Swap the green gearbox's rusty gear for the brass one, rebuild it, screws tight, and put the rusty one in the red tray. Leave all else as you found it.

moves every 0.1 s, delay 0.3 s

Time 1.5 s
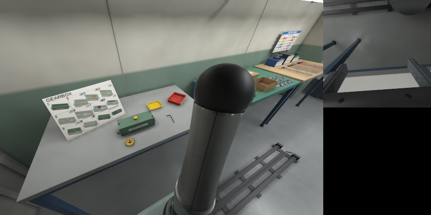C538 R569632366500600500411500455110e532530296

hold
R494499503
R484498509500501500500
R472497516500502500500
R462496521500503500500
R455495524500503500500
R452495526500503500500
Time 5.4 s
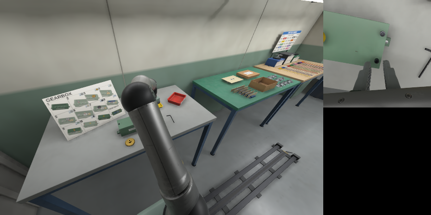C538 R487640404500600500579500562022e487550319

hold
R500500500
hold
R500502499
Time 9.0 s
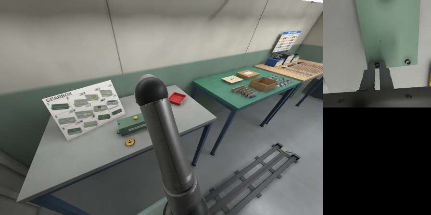C538 R487645404500600501448500586008e497547323

R500500499499441500500
R500500499500441500500
R500500499500442500500
R500500499499442500500
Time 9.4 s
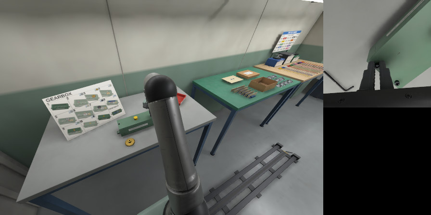C538 R487645404500600500401500513008e503546324

R500500499499442500500
R500500499499442500500
R500500499500442500500
R500500499500442500500
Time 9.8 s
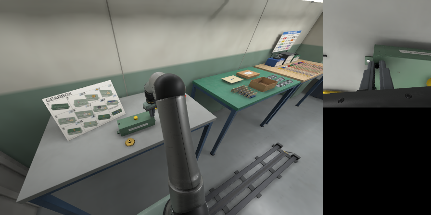C538 R487645404500600500428500430008e510546326

R500500499500442500500
R500500499500442500500
R500500500499441500500
R500500500499441500500
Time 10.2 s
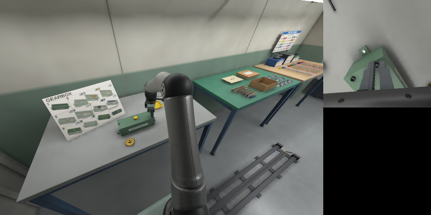C538 R487645404500600500509500400008e516546328

R500500500500442500500
R500500500500442500500
R500500500500446500500
R500500500500466501500
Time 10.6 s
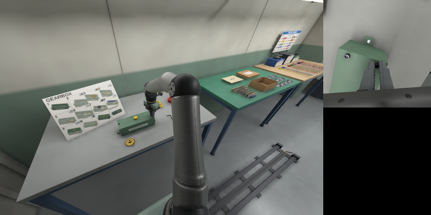C538 R487645404500600500584500445008e522548330

R500500500500488501510
R500501500500499500508
hold
R500500500
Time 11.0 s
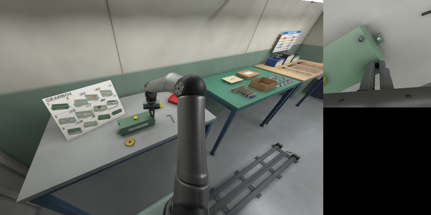C538 R487645404500600500600500506008e528549332

R500500500500504500500
R500500500500525500500
R500500500500547500500
R500499500500557500500
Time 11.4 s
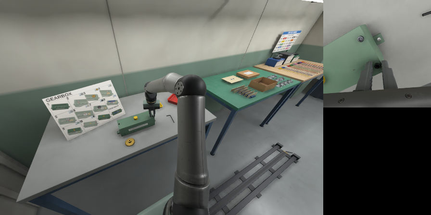C538 R487645404500600500600500505016e528549332

R500500500500558500500
R500500500500558500500
R500500500500558500500
R500500500500558500500
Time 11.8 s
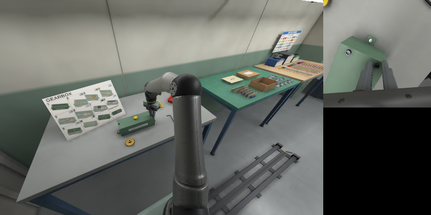C538 R487645404500600500579500439016e523548331

R500500500500559500500
R500500500500559500500
R500500500500558500500
R500500500500558500500
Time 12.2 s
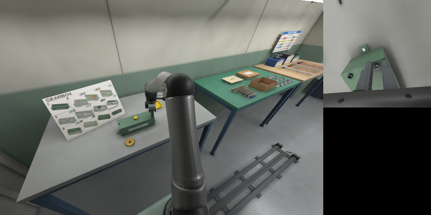C538 R487645404500600500502500400016e517547328

R500500499500559500500
R500500499500559500500
R500500500499558500500
R500500500499558500500
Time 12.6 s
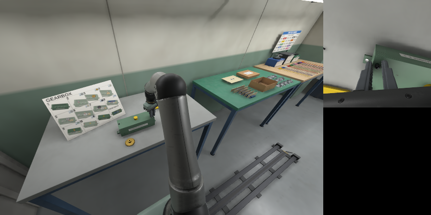C538 R487645404500600500423500436016e511546326

R500500500500558500500
R499500500500558500500
R500500500500559500500
R500500500500559500500
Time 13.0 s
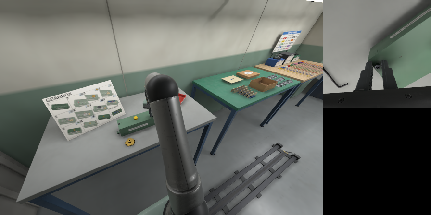C538 R487645404500600500402500520016e504546325

R500500500500558500500
R500500501500558500500
R500500500500559500500
R500500500500558500500
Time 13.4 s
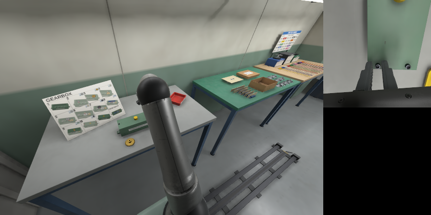C538 R487645404500600500455500589016e498547323

R500501500500558499500
R500500500500558499500
R499500500500554500500
R500500500500534500500
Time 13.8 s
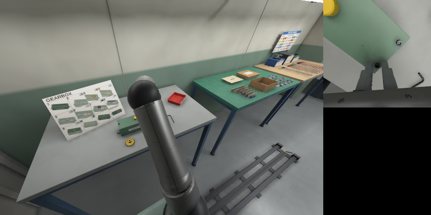C538 R487645404500600500541500591016e491549322

hold
R500500500500501500500
R500500500
R500500500500500500484
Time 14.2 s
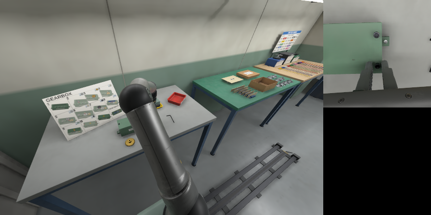C538 R487645404500600500587500549016e485552321

hold
hold
hold
R500500500500496500500
R500500500500475500500
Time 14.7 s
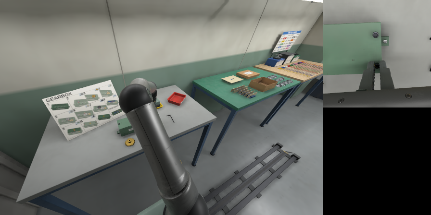C538 R487645404500600500587500549009e485552321

R500500500500453500500
R500500500500443500500
R500500500500442501500
R500500500500442501500
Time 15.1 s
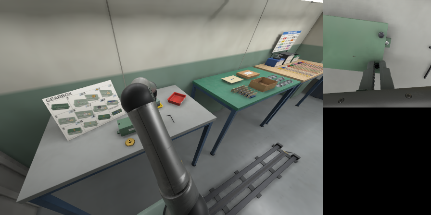C538 R487645404500600500572500570009e486551321

R500500500500442500500
R500500499500441500500
R500500499499441500500
R500500499499442500500
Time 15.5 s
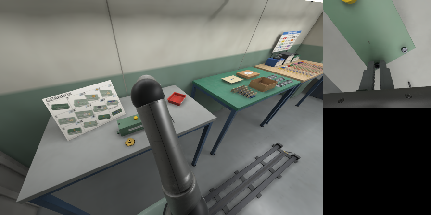C538 R487645404500600500490500600009e494548322

R500500499500442500500
R500500499500442500500
R500500499499442500500
R500500499499442500500
